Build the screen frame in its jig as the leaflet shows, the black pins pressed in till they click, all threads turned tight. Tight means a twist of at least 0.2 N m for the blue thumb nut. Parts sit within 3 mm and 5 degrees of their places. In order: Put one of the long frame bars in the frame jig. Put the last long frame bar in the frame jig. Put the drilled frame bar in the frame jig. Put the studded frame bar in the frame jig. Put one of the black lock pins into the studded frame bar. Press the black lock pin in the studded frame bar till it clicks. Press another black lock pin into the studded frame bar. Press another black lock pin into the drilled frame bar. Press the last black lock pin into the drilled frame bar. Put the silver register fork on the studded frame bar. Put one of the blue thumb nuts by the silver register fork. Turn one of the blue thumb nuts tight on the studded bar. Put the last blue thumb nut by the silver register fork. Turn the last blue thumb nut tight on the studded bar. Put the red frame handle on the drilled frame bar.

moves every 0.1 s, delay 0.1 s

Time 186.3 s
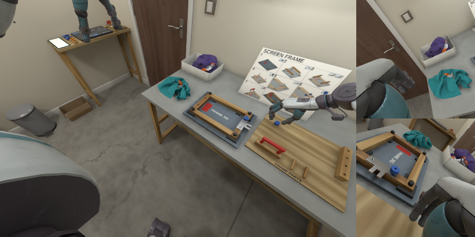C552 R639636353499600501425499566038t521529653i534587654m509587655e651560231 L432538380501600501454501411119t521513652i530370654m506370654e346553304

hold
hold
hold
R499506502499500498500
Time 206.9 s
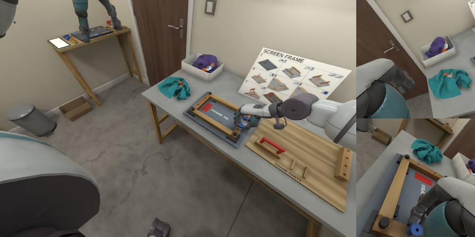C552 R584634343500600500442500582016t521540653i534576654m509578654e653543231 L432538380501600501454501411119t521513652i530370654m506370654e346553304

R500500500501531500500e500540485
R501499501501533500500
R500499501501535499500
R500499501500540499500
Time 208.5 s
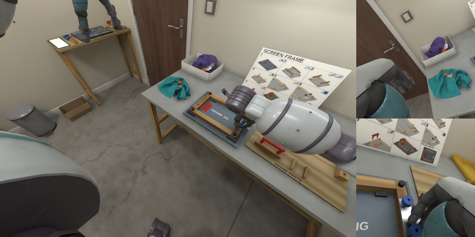C552 R583634344501600500597499525022t521537653i534579654m509580654e634576254 L432537380501600501454501411119t521513652i530370654m506370654e346552304

R500500499499476500500t500499500m500499500
R500499498499454501500m501500500e530476463
R502498497500442501500t500499500i500501500
R502498497501440501500e533472447
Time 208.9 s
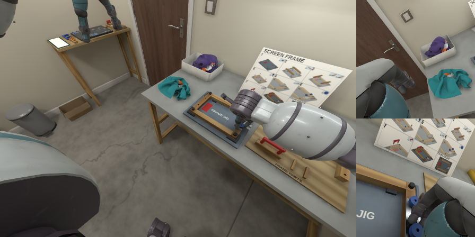C552 R583634343501600498583500556024t521536653i534581654m509581654e641572247 L432538380501600500454501411119t521513652i530370654m506370654e346553304

R501500498501445501500m500501500
R501498501501450502500t501499500e519477463
R502499501501455502500
R502498501501460502500
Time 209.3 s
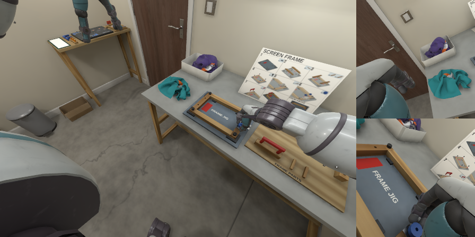C552 R583634343502600499517501599026t521535653i534582654m509582654e651562230 L432538380501600501454501411119t521513652i530370654m506370654e346553304

R501500500500463502500e506478494
R501499501500465502500e504465505
R501499501500468502500e501459512
R501499501500471501500e499471512
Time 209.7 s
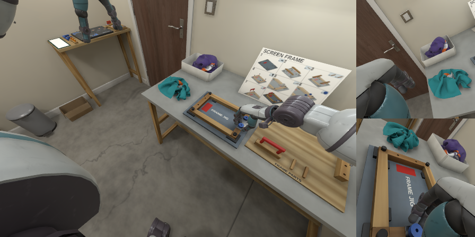C552 R583634343502600500462501593027t521535653i534582654m509582654e654551228 L432538380501600501454501411119t521513652i530370654m506370654e346553304

R501499500500473501500
R500501499500473501500
R500499500500471501500
R500500500499468501500e493515516
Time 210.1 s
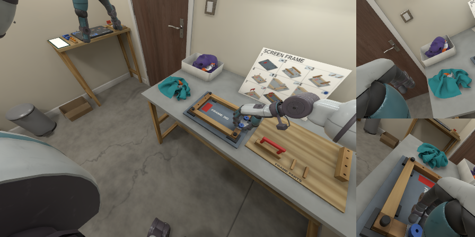C552 R584634343501600501428500570027t521534653i534582654m509582654e653545231 L432538380501600501454501411119t521513652i530370654m506370654e346553304

R501500501499466501500
R501501501499464500500e488513525
R501501502499457500500
R501500502499449500500e476508546
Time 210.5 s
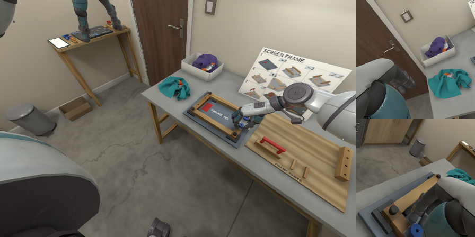C552 R584633343500600501406500534027t521534653i534582654m509582654e649552239 L432537380501600501454501411119t521513652i530370654m506370654e346552304

R500501502499444500500
R500500503499441499500e466498555
R499500502499440498500
R499499502500440498500e465490548
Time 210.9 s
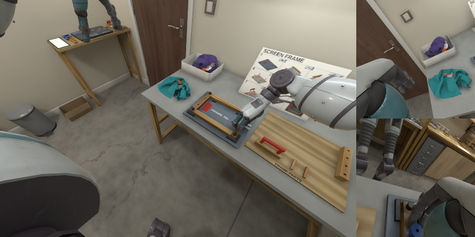C552 R584634344498600502413499451027t521534653i534582654m509582654e638555258 L432537380501600501454501411119t521513652i530370654m506370654e346552304

R499500501499440498500
R500499502499442497500t500501500i500499500m500499500e473485532
R499501501499462497500t500504500i500496500m500496500
R500500501499487498500
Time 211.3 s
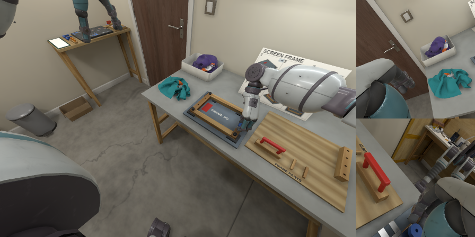C552 R584634344497600501481500402027t521535653i534582654m509582654e626551274 L432538380501600500454501411119t521513652i530370654m506370654e346553304

R502501499499519499500t500504500i500496500m500496500
R502501499500545499500t500504500i500496500m500501500e516509482
R503501498500558499500t500503499i499499499m500498499
R502499499500560500500t501508498i499497499m499496499e531507460
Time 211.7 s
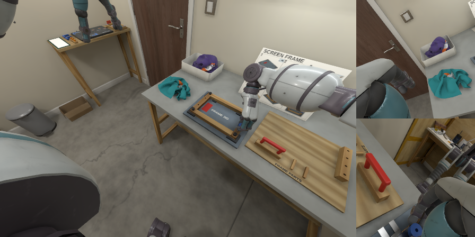C552 R584634344499600500463500407020t521538653i534577655m509579654e628552273 L432538380501600500454501411119t521513652i530370654m506370654e346553304

R500499498500561501500t502512496i499495498m499492497
R500499498501561501500e536502446
R500499498501559501500i499494499
R499498498501556501500t501511497e529495448
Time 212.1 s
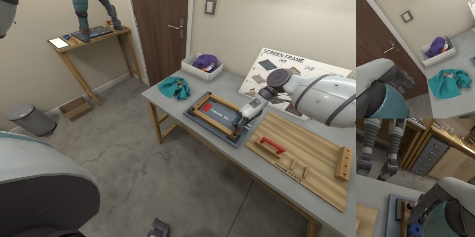C552 R584635344501600500405501469017t522540652i534577654m509578654e640554255 L432538380501600501454501411119t521513652i530370654m506370654e346553304

R499498498501550502500e523490456
R499498499502542502500
R498498500502537501500
R498498500501535501500e510478480
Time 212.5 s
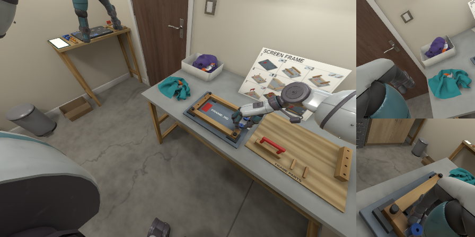C552 R584635343501600500408501539017t521540652i533576655m509578654e650551238 L432538380501600501454501411119t521513652i530370654m506370654e346553304

R499498500501531500500e506471490
R500498500501528500500
R499499500501526500500e503490493
R499499500501526500500e503511489
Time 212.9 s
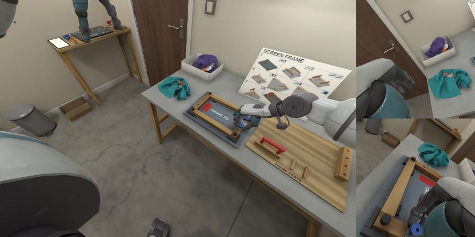C552 R584634343501600500435501576017t521540652i533576655m509578654e653541232 L432538380501600501454501411119t521513652i530370654m506370654e346553304

R500499500501528500500e503532484
R500499501501531500500e500541487
R500500500500533500500
R501498501501535499500
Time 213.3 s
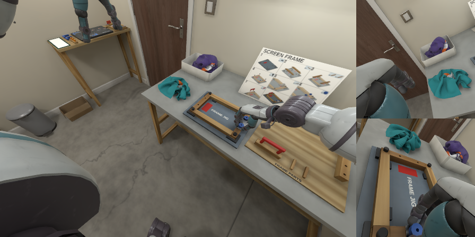C552 R583634343500600500471501596016t521540652i533576655m509578654e654551227 L432538380501600500454501411119t521513652i530370654m506370654e346553304

R500499501501540499500
R499500500500544499500
R499500500500549499500e483521533
R498500501500555499500
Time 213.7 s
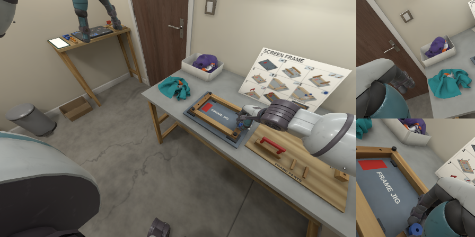C552 R584634343500600500527500596016t521540653i533576655m508577654e651561231 L432538380501600501454501411119t521513652i530370654m506370654e346553304

R498500501499559499500t500506499i500497499m500497499e469524552
R499500502498560499500t500501500i500501500m500500501
R499500501498547498500t500499500m500501500e469520542
R498501500498524498500
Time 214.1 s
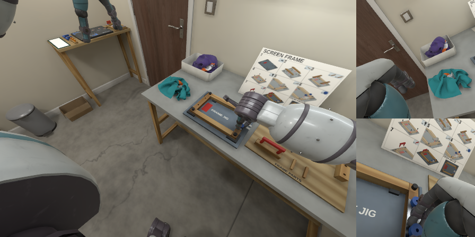C552 R584634344498600501589501545018t521539653i534576654m508578654e639572249 L432538380501600501454501411119t521513652i530370654m506370654e346552304

Rt501499499i500501500m500501499
R500500499t501499500i500502500m500501500
Rt501498500i500503500m500502500
hold
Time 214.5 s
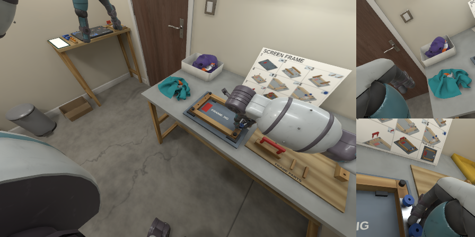C552 R583634344500600500597500525021t521537652i534578655m508579654e635574255 L432538380501600501454501411119t521513652i530370654m506370654e346553304

R500500500500496500500m500501500
R500499499500476500500i500502500
R501499497500453500500e530477463
R502499496501442500500t500499500i500501500e536471450
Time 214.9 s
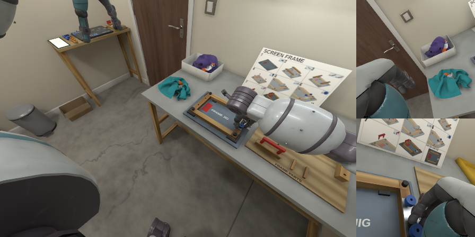C552 R583634344500600499592500538024t522536653i534580655m508581654e638573252 L432538380501600500454501411119t521513652i530370654m506370654e346553304

R502498497501440501500e532473447
R501498499501445501500
R501499500501450502500e519479462
R501500501501455502500
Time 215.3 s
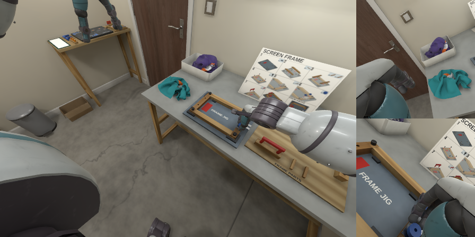C552 R583634343502600499534500594026t522535653i534582655m508581654e650562234 L432537380501600501454501411119t521513652i530370654m506370654e346553305

R502498501501461502500m501501500
R502499500500465502500e505478493
R501500500500466502500e503466504
R500499501500469501500e500459513
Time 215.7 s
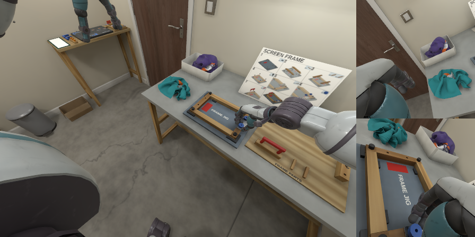C552 R584634343502600500476500597026t522535653i534582655m509582654e654553227 L432538380501600501454501411119t521513652i530370654m506370654e346553304

R501500501500472501500e498468514
R501499501500474501500t500499501
R500500499499474501500
R500500499499473501500
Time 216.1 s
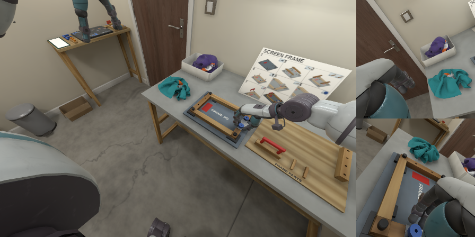C552 R584634343501600501438500578026t521535653i534582655m509582654e654541231 L432538380501600501454501411119t521513652i530370654m506370654e346553304

R500500500500470501500e494517513
R500501500500467501500
R500500501500465501500
R501501501499460500500e484515533
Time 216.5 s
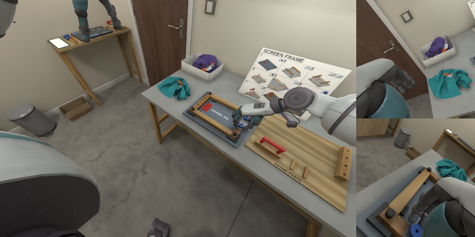C552 R584634343500600501411499545027t521534654i534582655m509582654e651548236 L432537380501600501454501411119t521513652i530370654m506370654e346553304

R501501502499452499500e478508544
R501500502499446499500
R500500502499442499500e467502555
R500500503499440499500e464496555
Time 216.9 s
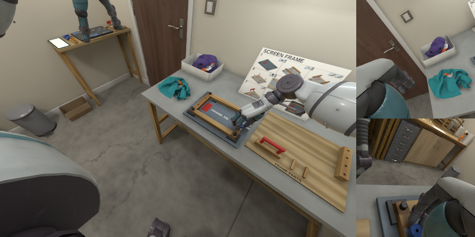C552 R585634343499600502402500479027t521534654i534582655m509582654e643553251 L432538380501600501454501411119t521513652i530370654m506370654e346552304

R499500503499440498500
R499500501499440497500e466490544
R499500501499440497500
R499500501499453498500t500505500i500496500m500497501e478487526
